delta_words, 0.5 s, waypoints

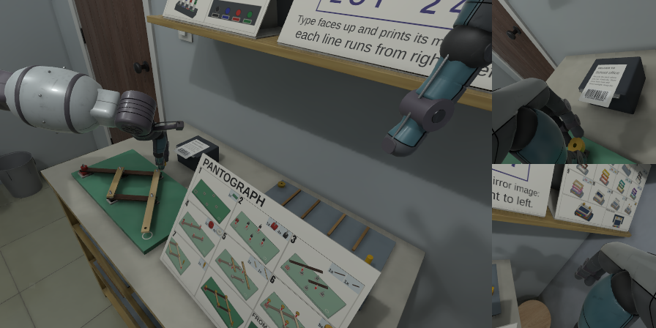R 192 87 173, 0 100 -1, 100 0 7, 119, tips 21 -14 152, 30 130 154, 6 130 155. L -246 505 706, 1 100 1, 19 1 -98, 17, tips 22 -40 153, 34 -78 154, 9 -77 155. Base. Camera 609, 3 58 81, 100 -6 0

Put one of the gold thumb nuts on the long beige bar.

R right 0 tipaway 0t500500500 L left 39 down 15 away 10 ccw 8 tipleft 1 close 15t500490497i500504499m500505498 B500500500
